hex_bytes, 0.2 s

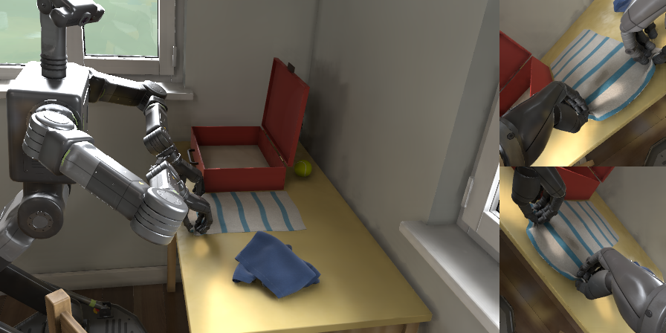R -104 804 1251, 0 100 0, 84 0 54, 6, tips 15 37 123, 21 57 124, 4 59 124, -12 59 122, -28 61 109. L -134 804 1418, 0 100 0, -100 0 -6, 0, tips 16 -44 120, 20 -56 124, 4 -58 123, -13 -57 122, -28 -59 110. Base. Camera 818, 3 43 90, 100 -8 0

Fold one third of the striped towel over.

8028017FB800800800EFD8098477FB7FF7F48028008048107FD7C58008027C68008087FD813800800800FFF8147B37C97F984D7E27FF8307F58008158007FF816800800800800
